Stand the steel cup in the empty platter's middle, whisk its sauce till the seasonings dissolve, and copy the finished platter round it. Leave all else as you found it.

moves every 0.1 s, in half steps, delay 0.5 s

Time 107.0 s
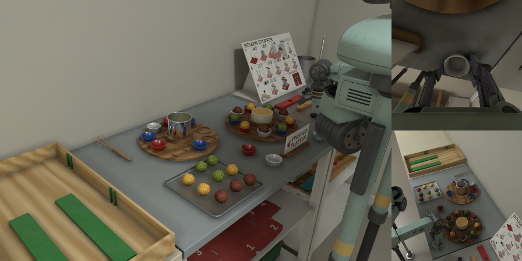C527 R623649549515599492547500588054e684581497

R500446500
R492416500
R480400499
R442414502
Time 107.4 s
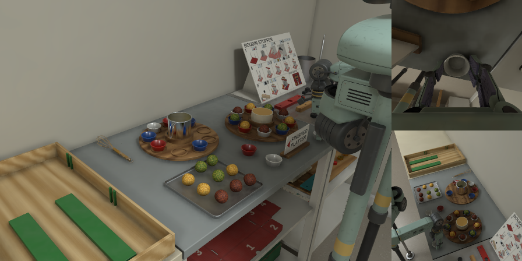C527 R623649549515599492547500588054e684581497

R402442504e452470575
R377474506e441494605
R369492506500500500500e428496608
R365500505
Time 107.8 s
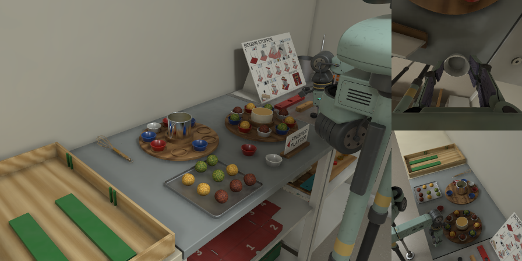C527 R623639549515599492547500588054e683576496

R367502506e406486594
R363500505e398512600
R365502505e390516592
R369506506e387504573
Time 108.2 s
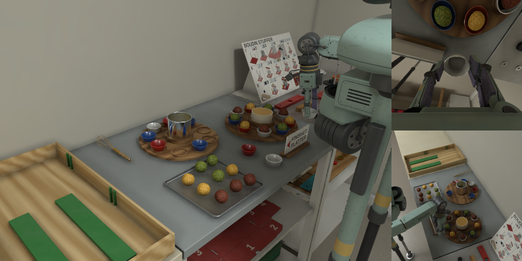C527 R609625550515599492547500588054e674569509

R365506505
R369514506
R369522506
R375528506
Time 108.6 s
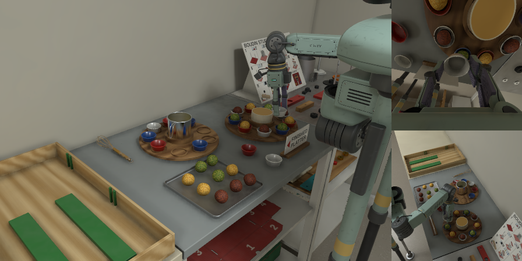C527 R577625551516598492547500588054e654568530

R383530506
R397530507
R408528506
R424528506
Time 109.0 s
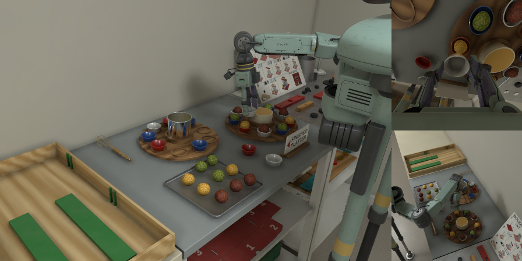C527 R552626552516598492547500588054e629568544

R441528504
R466522504
R485514502
R497506503
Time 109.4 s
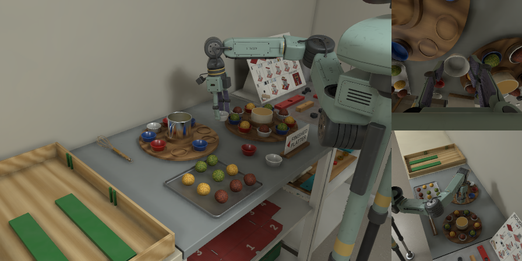C527 R524632553516598492547500588054e604572549

hold
hold
hold
R500516502
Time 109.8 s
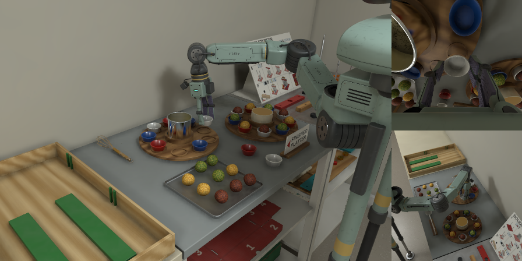C527 R511638553516598492547500588054e592576550

R499530504
R499534504
R500526502
R500516500
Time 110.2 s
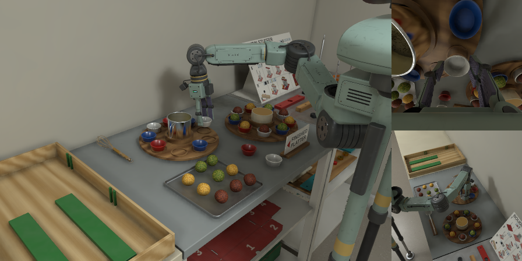C527 R511639554515599492547500588054e592576550

R500506500500500500510
R500502500
hold
hold
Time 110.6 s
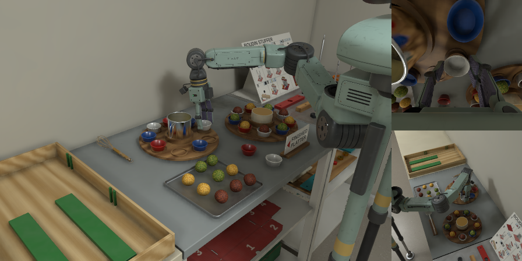C527 R511643554515599492547500588054e591578551

R500494498
R502472490500496500500
R504450476500490502486
R507450440500476506500
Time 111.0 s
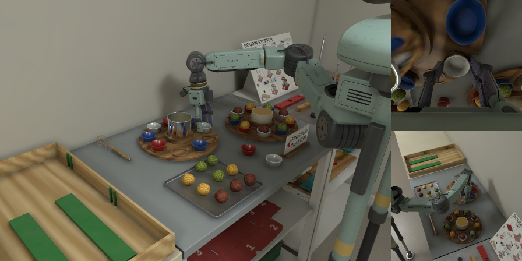C527 R511645554515599492547500588057e591579551

R509464405502464509500
R512478387502456509500
R512484379500452510500
R514488378500452510500
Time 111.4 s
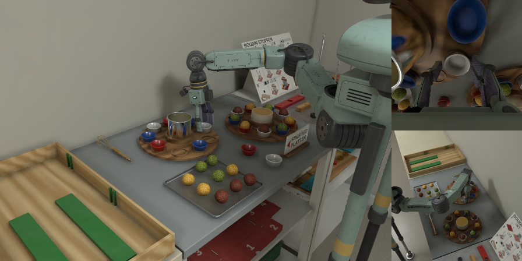C527 R511643553515599492546500589064e592578551

R514488380500452510500
R512490394498458508500
R510492402498462508500
R507494413499466506500
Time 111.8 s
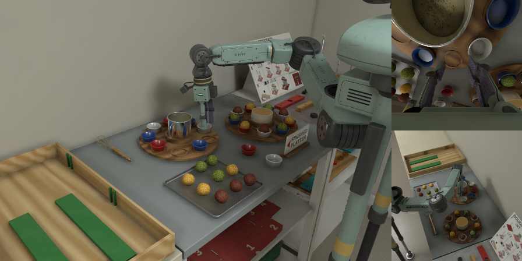C527 R512635536511599497524500597050e596573549

R506496427499472506500
R503502453499484504500
R503504478
hold
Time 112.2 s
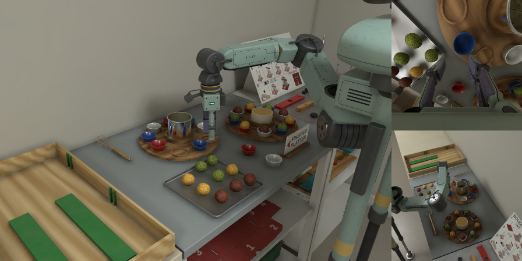C527 R516632511504600500490500600050e596571548

hold
hold
hold
R498524501e494520507
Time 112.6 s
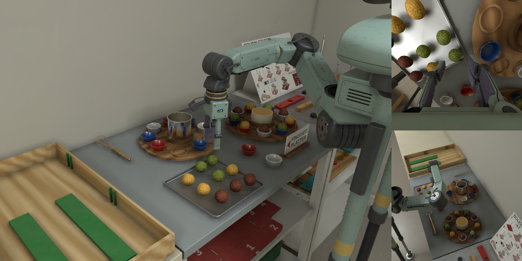C527 R517632496500600501471499596050e591570548

R498546501498500500500e492528508
R498554501
R498548501
R500540500
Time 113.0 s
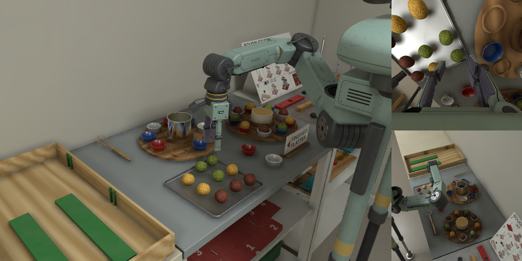C527 R517632496500600500471500596050e591570548

R500532500
R500522502
R500512500500500500484
hold
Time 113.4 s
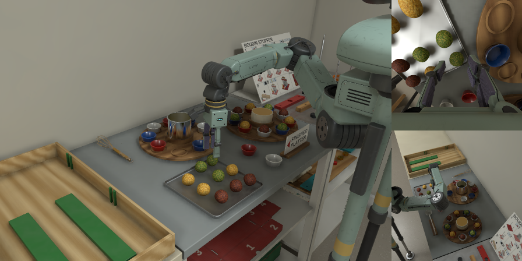C527 R517640496500600499471501596050e590574549

hold
R500500500
hold
hold
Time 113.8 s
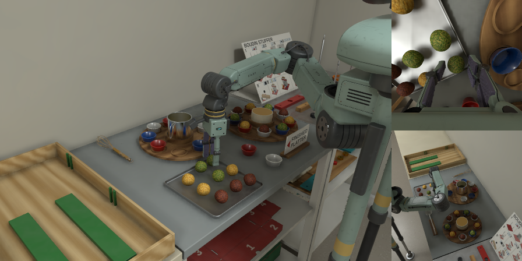C527 R517646496500600500471500596050e589577550

R500496502
R499476504
R497450512
R489432536
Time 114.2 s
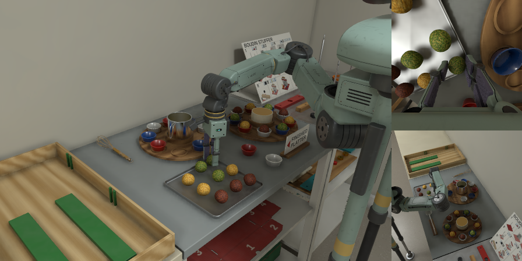C527 R517647496500600500470501596037e589577550

R479428567
R472432594
R469440606
R465444613
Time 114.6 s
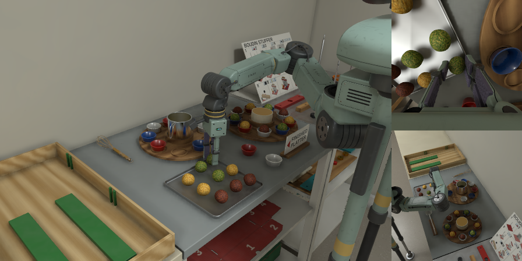C527 R517645496500600500470500596035e589577550

R464450617
R464462619
R463478623
R462500616
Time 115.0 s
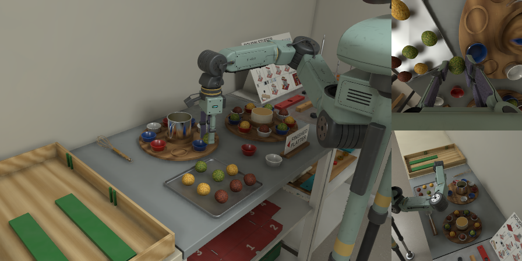C527 R513631509500600499471501596035e594573549

R466520609
R470540594
R477552575
R482556555
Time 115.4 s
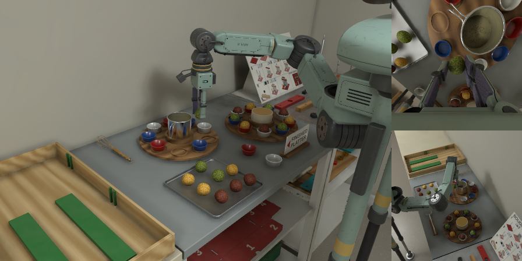C527 R505620534500600499471501596035e593572549

R486554540
R493538521
R498520508
hold
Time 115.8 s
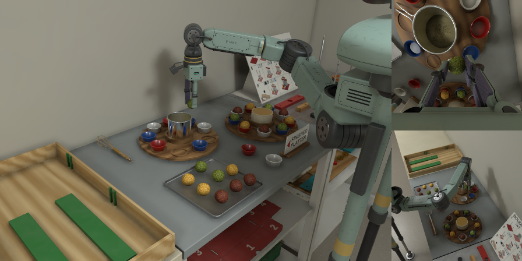C527 R498623556500600498471502596035e587576549

R500502500
hold
hold
R500518498
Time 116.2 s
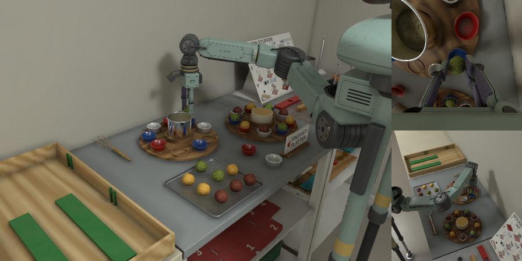C527 R496633565500600499470501596035e584582550

R500536498502500500500
R500540498
R500530500
R500516500
